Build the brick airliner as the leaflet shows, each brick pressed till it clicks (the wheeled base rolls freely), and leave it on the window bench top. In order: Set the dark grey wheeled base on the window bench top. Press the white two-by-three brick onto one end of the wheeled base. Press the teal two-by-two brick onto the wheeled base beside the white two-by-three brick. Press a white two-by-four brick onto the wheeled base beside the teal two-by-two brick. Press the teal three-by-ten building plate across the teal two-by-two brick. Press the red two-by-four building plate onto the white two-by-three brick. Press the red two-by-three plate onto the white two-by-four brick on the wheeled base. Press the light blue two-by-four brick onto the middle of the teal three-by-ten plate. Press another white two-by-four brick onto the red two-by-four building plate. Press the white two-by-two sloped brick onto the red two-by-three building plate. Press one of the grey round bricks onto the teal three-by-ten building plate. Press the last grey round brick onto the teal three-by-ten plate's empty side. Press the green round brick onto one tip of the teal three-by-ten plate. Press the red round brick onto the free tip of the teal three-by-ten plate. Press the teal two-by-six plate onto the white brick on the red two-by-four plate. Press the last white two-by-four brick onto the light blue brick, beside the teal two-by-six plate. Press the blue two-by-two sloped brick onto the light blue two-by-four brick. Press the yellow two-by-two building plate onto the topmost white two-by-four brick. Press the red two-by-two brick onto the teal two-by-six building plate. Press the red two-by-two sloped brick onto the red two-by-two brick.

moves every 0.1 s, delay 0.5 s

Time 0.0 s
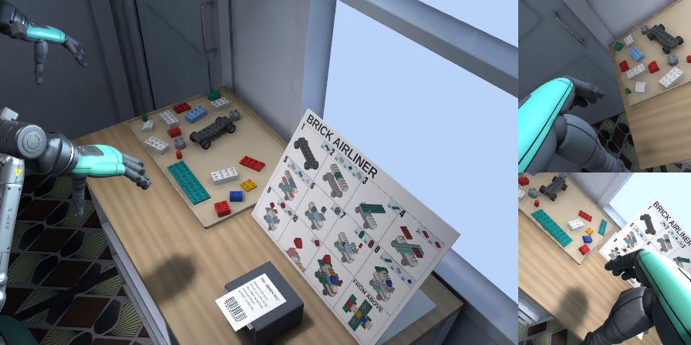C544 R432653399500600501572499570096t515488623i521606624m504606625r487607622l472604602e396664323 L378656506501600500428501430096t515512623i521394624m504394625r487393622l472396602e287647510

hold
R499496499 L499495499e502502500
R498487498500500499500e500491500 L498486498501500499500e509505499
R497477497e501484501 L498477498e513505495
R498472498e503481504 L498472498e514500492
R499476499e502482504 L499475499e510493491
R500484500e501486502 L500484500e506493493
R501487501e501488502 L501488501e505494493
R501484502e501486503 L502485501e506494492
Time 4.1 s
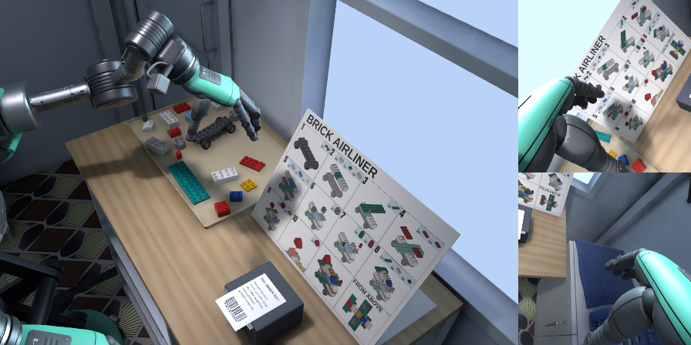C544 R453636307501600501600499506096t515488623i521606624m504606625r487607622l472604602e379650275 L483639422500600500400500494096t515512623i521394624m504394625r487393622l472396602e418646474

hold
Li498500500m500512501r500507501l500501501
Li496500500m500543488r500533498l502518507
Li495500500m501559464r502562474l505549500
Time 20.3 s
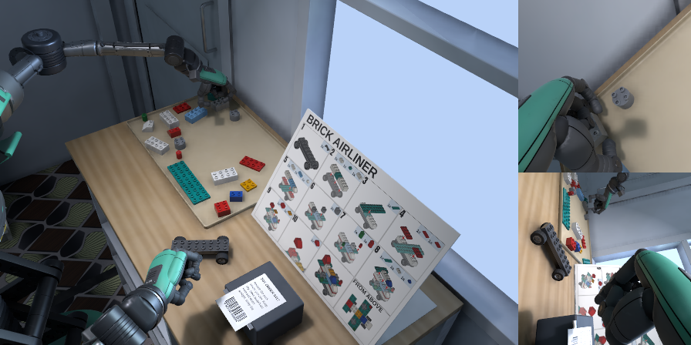C544 R470687378559571539481465592000t521544580i517548625m506544575r490540566l478539560e388682284 L468709550500600499413500450023t517480606i517427608m506457574r490460566l478460559e363656526

hold
L500506500
L501511500500501500500
L501513499
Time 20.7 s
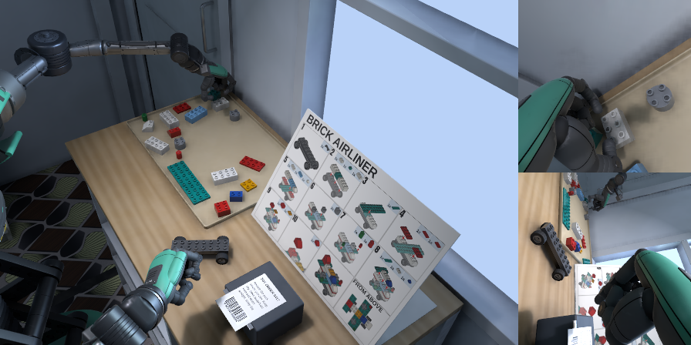C544 R470687378559571539481465592000t521544580i517548625m506544575r490540566l478539560e388682284 L469711557500600500420500441023t517480606i517427608m506457574r490460566l478460559e365656525

L501510499
L501506499
hold
Li499499500
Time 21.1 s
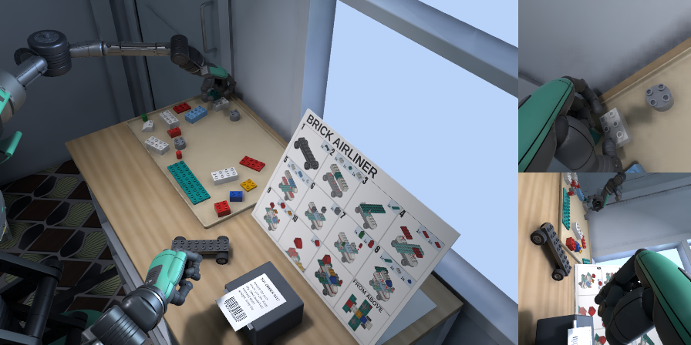C544 R470687378559571539481465592000t521544580i517548625m506544575r490540566l478539560e388682284 L469714557500600500419500441023t517480606i517427608m506457574r490460566l478460559e366657525

hold
Lt500497500i500502500
L499501500t500495500i500504501
hold
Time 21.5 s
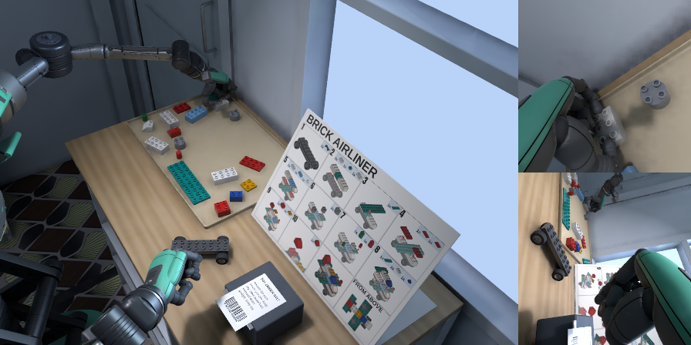C544 R470687378559571539481465592000t521544580i517548625m506544575r490540566l478539560e388682284 L469716556500600500419501441023t517480606i517428607m506457574r490460566l478460559e366657525

Lt500501500i500500501
Lt500497499i500503499m500500499r500500499l501500500
Lt500493498i501507498m500500497r500500497l501500498
Lt501491497i502509497
Lm500500497r500500497l501500497
Lt500490497i501510497m500500497r500500497
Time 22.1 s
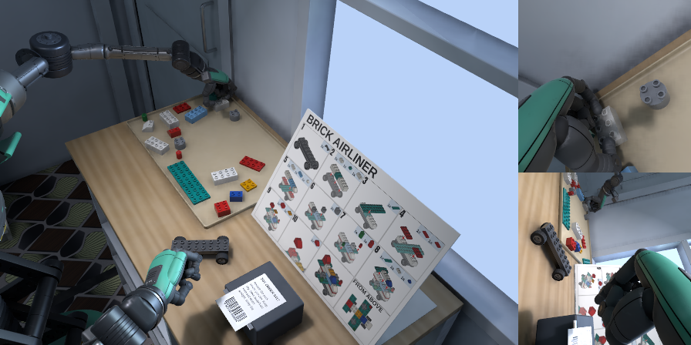C544 R470687378559571539481465592000t521544580i517548625m506544575r490540566l478539560e388682284 L469716556501600500419501441020t517478607i517429608m506457574r490460566l478460559e366657525

Lm500500497r500500497l501500498
Lm500500497r500500497l500500498
L500501500m500500497r500500497l500500498
L500499499
L500489498m500500497r500499497l500499498
L500478494500501500500
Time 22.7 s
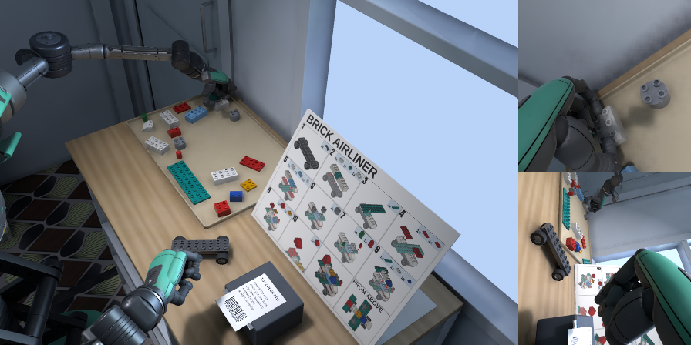C544 R470687378559571539481465592000t521544580i517548625m506544575r490540566l478539560e388682284 L469716556500600500419501441019t517477607i517429607m506457569r490460562l479460556e366657525

L498473480500503500500
L496475464500505500500m500499498r499499499l500499498
L495482449500506500500
L494489442500507501500
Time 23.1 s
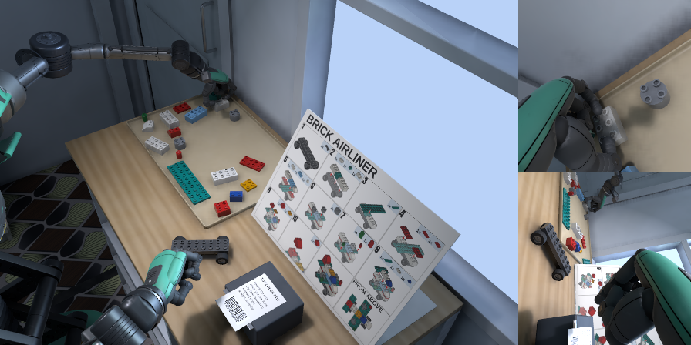C544 R470687378559571539481465592000t521544580i517548625m506544575r490540566l478539560e388682284 L469716556500600500419500441019t517477607i517429608m506456566r491460559l479460554e366657525

L493496439499508501500i502510496r500498499
L494499439499508501500
L494500438500508501500
L494500438500508500500
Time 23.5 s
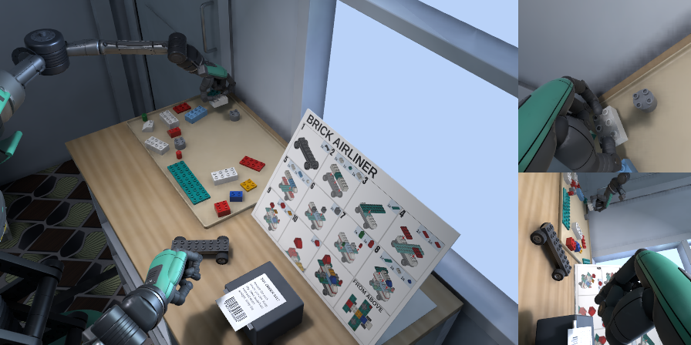C544 R470687378559571539481465592000t521544580i517548625m506544575r490540566l478539560e388682284 L468706546501600501416501445020t517477607i517429608m506456564r490459557l478459552e361655526

L494500438499508500500e509497499
L494500439499508501500
L494499439499508500500
L493501439500508500500
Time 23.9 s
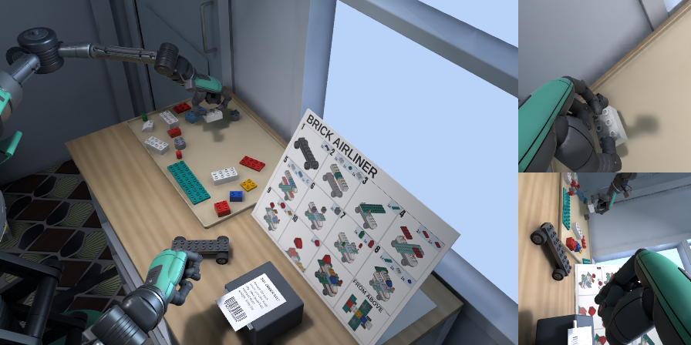C544 R470687378559571539481465592000t521544580i517548625m506544575r490540566l478539560e388682284 L466704520500600501411500454020t517477607i517429608m506455563r490457556l478458551e360655526

L494500439500508500500
L494500439499507501500
L494500439499507501500
L494500439500508500500e535499484
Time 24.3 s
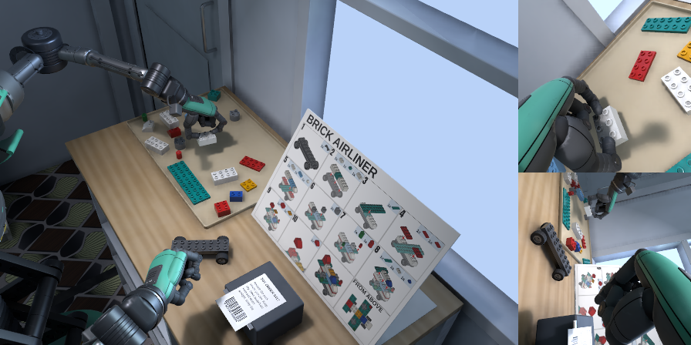C544 R470687378559571539481465592000t521544580i517548625m506544575r490540566l478539560e388682284 L464704494500600501406500465020t517477607i517429608m506455563r490457556l478459551e365655525

L494500439500508500500e537497481
L494499439500508500500
L494500439499508500500
L494500440499508500500
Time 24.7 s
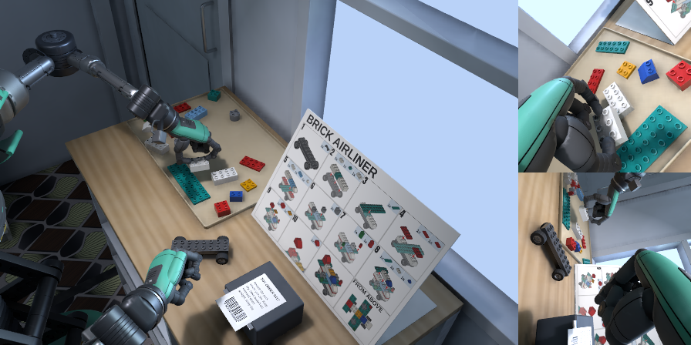C544 R470687378559571539481465592000t521544580i517548625m506544575r490540566l478539560e388682284 L461704468500600500403500475020t517477607i517429608m506455563r490457556l478459551e377656522

L495500445500507500500e534499470
L495500452500506500500e529498471
L496504464500505500500e521501476
L497508477499503500500e512504485
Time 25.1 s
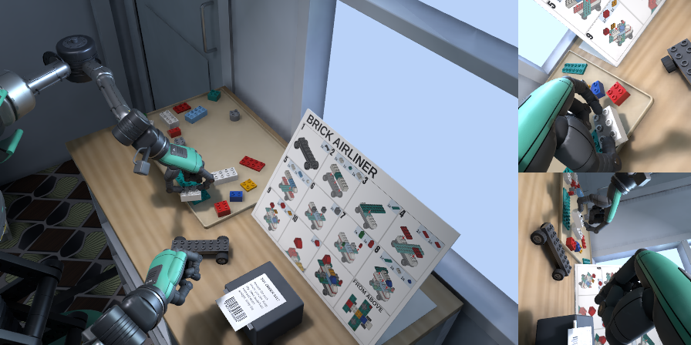C544 R470688378559571539481465592000t521544580i517548625m506544575r490540566l478539560e388682284 L459704446500600501401500485020t517477607i517429608m506455563r490457556l478459551e389656515

L499506490
hold
L500500500500500500500
hold
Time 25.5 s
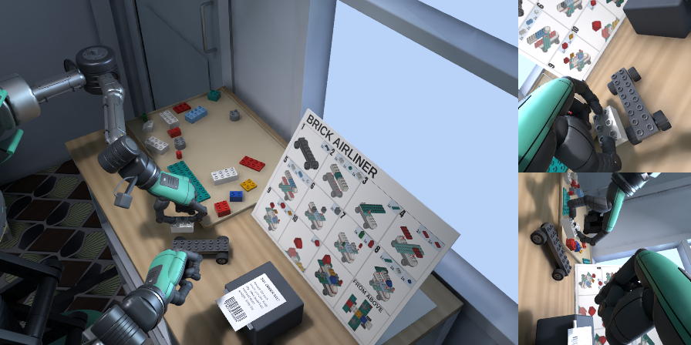C544 R470687378559571539481465592000t521544580i517548625m506544575r490540566l478539560e388682284 L457704422500600501400500496020t517477607i517429608m506455563r490457556l478459551e403656503

hold
L502501499500499499500
L503501498500498498500
L502501498
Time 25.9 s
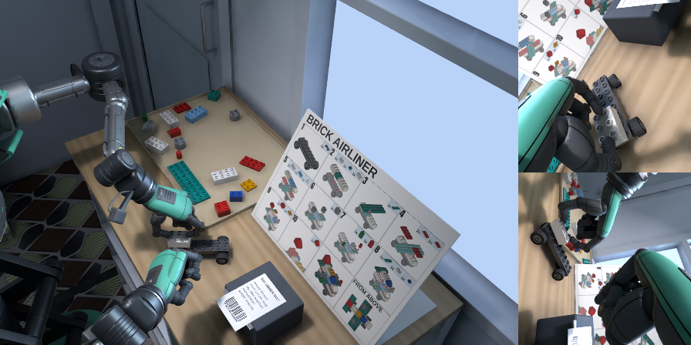C544 R470687378559571539481465592000t521544580i517548625m506544575r490540566l478539560e388682284 L456707416500600500400500498020t517477607i517429608m506455563r490457556l478459551e407657498

hold
L500501500
hold
L500501500
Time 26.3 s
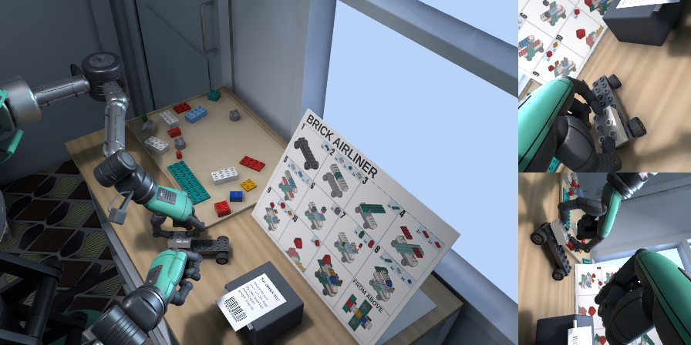C544 R470687378559571539481465592000t521544580i517548625m506544575r490540566l478539560e388682284 L457707416501600500400501497020t517477607i517429608m506455563r490457556l478459551e407657498

L500501500
hold
L499501500
L499501499
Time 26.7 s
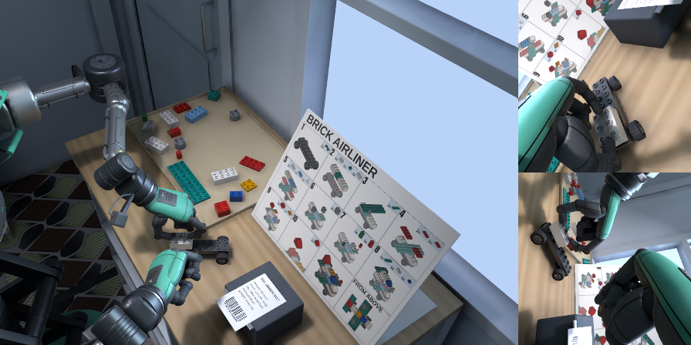C544 R470687378559571539481465592000t521544580i517548625m506544575r490540566l478539560e388682284 L457707415502600500400502496020t517477607i517429608m506455563r490457556l478459551e407657497

L500501499
L500501500
L500501501
hold
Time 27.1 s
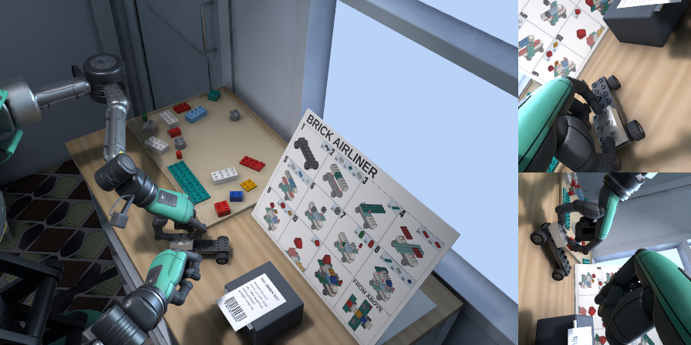C544 R470687378559571539481465592000t521544580i517548625m506544575r490540566l478539560e388682284 L458708415502600500400502496020t517477607i517429608m506455563r490457556l478459551e407658497

L500501500
hold
hold
L499502500
